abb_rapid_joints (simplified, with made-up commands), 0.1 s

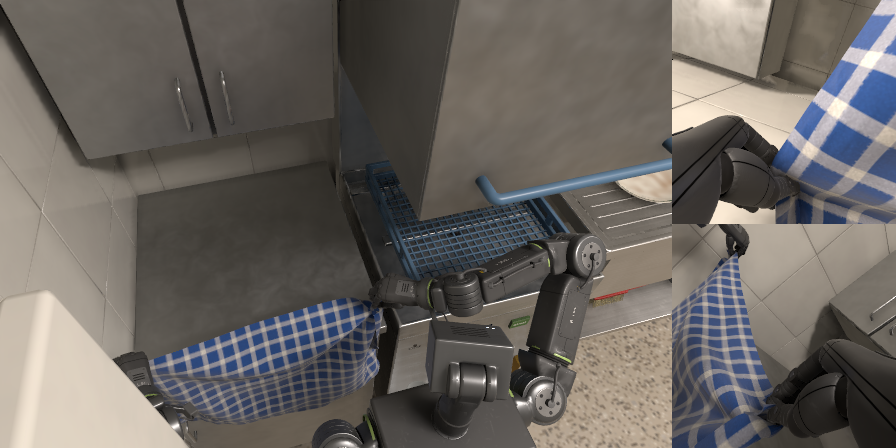R joints 126 36 -75 135 82 -56 56, 319 57 290, 33 31 -89, 41 81 43, 0, tips 12 35 104, 18 43 106, 4 43 106, -11 38 102, -23 39 92. L joints 127 121 -73 122 73 -67 -11, 308 584 293, 50 54 -68, -83 6 -56, 0, tips 13 -38 104, 18 -43 106, 4 -36 104, -11 -38 102, -23 -40 92. Torso joints 562. Camera -178 266 1188, 63 -15 -76, -25 -97 -1
T_ROB_R: MoveAbsJ [126.2,36.4,-75.4,134.6,82.2,-55.5,55.8], v10, fine, tool0;
T_ROB_R: g_MoveTo 0.0;
T_ROB_R: Set_thumb [12.2,35.3,104.0];
T_ROB_R: Set_index [18.3,42.6,105.6];
T_ROB_R: Set_middle [3.9,43.2,105.9];
T_ROB_R: Set_ring [-10.6,38.4,102.3];
T_ROB_R: Set_little [-22.7,39.4,91.9];
T_ROB_L: MoveAbsJ [127.5,121.3,-73.3,122.4,72.5,-67.5,-11.1], v10, fine, tool0;
T_ROB_L: g_MoveTo 0.0;
T_ROB_L: Set_thumb [13.1,-37.7,104.2];
T_ROB_L: Set_index [18.1,-42.7,105.7];
T_ROB_L: Set_middle [3.7,-36.3,104.2];
T_ROB_L: Set_ring [-10.5,-38.0,102.3];
T_ROB_L: Set_little [-22.7,-40.1,92.0];
Set_torso [561.9];

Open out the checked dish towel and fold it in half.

T_ROB_R: MoveAbsJ [124.9,35.2,-77.1,132.9,91.8,-59.2,49.4], v200, fine, tool0;
T_ROB_R: Set_thumb [19.1,74.5,76.5];
T_ROB_R: Set_index [14.9,19.3,92.3];
T_ROB_R: Set_middle [4.1,30.2,98.0];
T_ROB_R: Set_ring [-10.6,38.6,102.3];
T_ROB_R: Set_little [-23.1,40.1,91.9];
T_ROB_L: MoveAbsJ [124.7,123.3,-76.2,123.9,72.2,-67.5,-13.0], v200, fine, tool0;
T_ROB_L: Set_thumb [19.7,-76.5,76.4];
T_ROB_L: Set_index [14.9,-17.3,91.6];
T_ROB_L: Set_middle [4.7,-26.1,97.7];
T_ROB_L: Set_little [-22.6,-40.1,92.0];
